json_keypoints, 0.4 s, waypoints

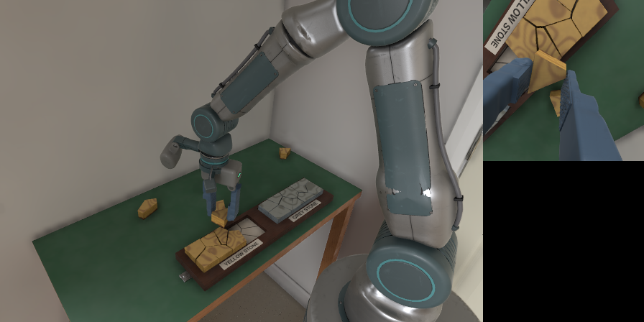R 456 -13 92, 1 0 -100, 98 21 1, 39. Base. Camera 98 477 643, 42 -72 -55, -84 -53 5
{"arm": {"points": [455.1, -12.7, 212.2, 427.4, -18.8, 92.0, 484.9, -6.2, 92.5]}, "base": [0.0, 0.0, 0.000]}

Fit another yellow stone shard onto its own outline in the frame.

{"arm": {"points": [394.3, -54.9, 190.3, 368.5, -49.5, 70.4, 418.5, -62.3, 70.2]}, "base": [0.0, 0.1, 0.000]}
